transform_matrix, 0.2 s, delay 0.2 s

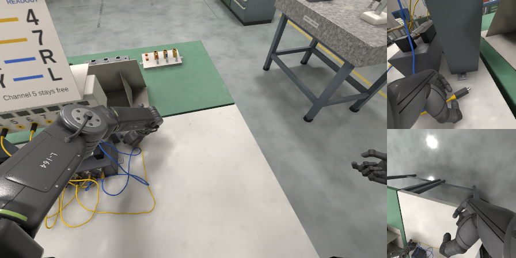R 359 -440 234, 36 92 -16, 1 -17 -98, 23, tips 14 15 90, 14 64 92, 6 37 63, -8 34 55, -18 33 50. L 585 261 3, 40 13 -91, 57 -81 13, 12, tips 14 -21 91, 15 -55 92, 5 -36 63, -8 -34 56, -18 -33 50. Base. Head 0 53. Camera 129 -2 673, 60 0 -80, 0 -100 0
right matrix: 0.934 0.012 0.358 0.359 -0.351 -0.174 0.920 -0.440 0.073 -0.985 -0.158 0.234; gripper: 0.023; thumb: 0.014 0.015 0.090; index: 0.014 0.064 0.092; middle: 0.006 0.037 0.063; ring: -0.008 0.034 0.055; little: -0.018 0.033 0.050
left matrix: 0.722 0.566 0.398 0.585 0.566 -0.814 0.131 0.261 0.398 0.131 -0.908 0.003; gripper: 0.012; thumb: 0.014 -0.021 0.091; index: 0.015 -0.055 0.092; middle: 0.005 -0.036 0.063; ring: -0.008 -0.034 0.056; little: -0.018 -0.033 0.050
base: 0.000 0.000 0.000
head: -0.002 0.919

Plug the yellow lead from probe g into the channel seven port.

right matrix: 0.934 0.012 0.358 0.358 -0.350 -0.174 0.920 -0.440 0.074 -0.985 -0.158 0.235; index: 0.013 0.065 0.092
left matrix: 0.721 0.563 0.403 0.585 0.564 -0.815 0.131 0.260 0.403 0.133 -0.906 -0.004; gripper: 0.004; thumb: 0.014 -0.026 0.090; index: 0.015 -0.047 0.092
